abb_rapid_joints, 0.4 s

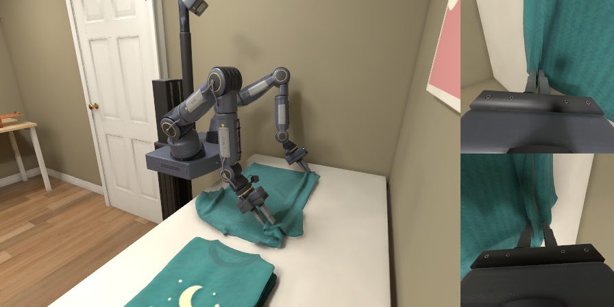R joints 1 55 -26 117 -19 -38 -85, 520 -287 43, 69 0 -73, 73 0 69, 23. L joints 17 54 -1 115 3 -35 -118, 528 260 33, 67 0 -74, -74 0 -67, 4. Torso joints 585. Base. Camera 779 -1021 580, -46 82 -34, 87 49 -1
T_ROB_R: MoveAbsJ [0.9,54.9,-25.5,116.6,-18.7,-38.3,-85.3], vmax, fine, tool0;
T_ROB_R: g_MoveTo 23.5;
T_ROB_L: MoveAbsJ [16.7,54.1,-1.4,115.2,2.9,-35.5,-117.7], vmax, fine, tool0;
T_ROB_L: g_MoveTo 4.2;
Set_torso [585.0];
Set_base [0.0,0.0,0.0];

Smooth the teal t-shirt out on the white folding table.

T_ROB_R: MoveAbsJ [-1.2,48.2,-25.4,117.5,-21.2,-24.9,-83.3], vmax, fine, tool0;
T_ROB_R: g_MoveTo 32.5;
T_ROB_L: g_MoveTo 6.4;
Set_base [0.1,0.2,0.0];
